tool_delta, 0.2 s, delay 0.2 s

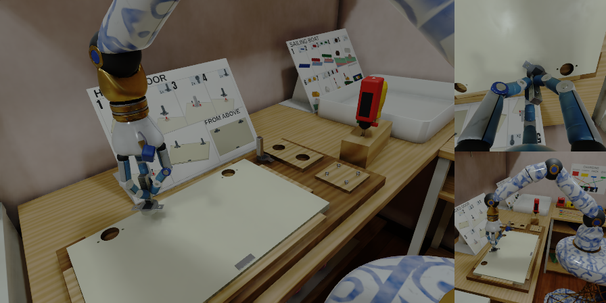R -178 303 432, -1 100 -2, -100 -1 3, 6, tips 0 -6 146, 12 7 146, -12 6 146. Base. Camera 416, -4 48 88, 100 9 0

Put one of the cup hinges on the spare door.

R514541500500499464494t500505498i488495494m513497494
